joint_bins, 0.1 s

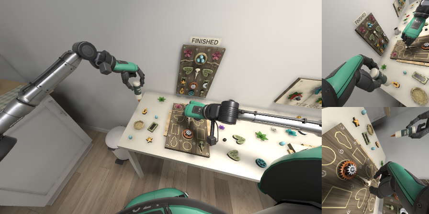R joints 23 85 -43 136 32 -41 7, 420 -248 66, 42 -31 -85, 59 81 0, 15, tips 15 26 124, 15 68 125, 6 44 74, -9 40 66, -22 39 60. L joints 69 31 -54 91 81 -66 -17, 544 3 205, 8 -17 -98, -41 89 -19, 28, tips 15 -25 124, 24 -68 125, 6 -68 125, -10 -43 56, -22 -42 51. Torso joints 300. Base. Head -12 42. Camera 112 -17 497, 68 -15 -72, -21 -98 1

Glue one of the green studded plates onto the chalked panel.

129 131 128 128 138 131 122 38 128 128 128 128 128 128 128 128 128 128 128 128 128 128 128 128 128 128 128 128 128 128 34 128 128 128 128 128 128 128 128 128 128 128 128 128 128 128 128 128 128 128 128 128
